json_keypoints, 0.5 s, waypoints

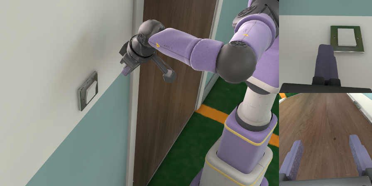R 327 1 1380, 0 0 -100, 0 100 0, 68. L 257 379 1281, 39 0 -92, -1 100 0, 0. Camera -277 1059 2140, 39 -55 -74, -78 -62 4
{"right": {"points": [327.0, 1.5, 1499.7, 326.7, -42.8, 1379.8, 326.8, 45.2, 1379.6]}, "left": {"points": [209.6, 378.4, 1391.1, 256.5, 388.8, 1280.6, 256.6, 368.8, 1280.6]}}

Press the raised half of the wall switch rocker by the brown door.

{"right": {"points": [327.3, 1.9, 1499.4, 327.1, -42.3, 1379.5, 327.2, 45.7, 1379.4]}, "left": {"points": [185.8, 412.3, 1317.0, 268.7, 423.7, 1230.4, 269.0, 403.7, 1230.3]}}
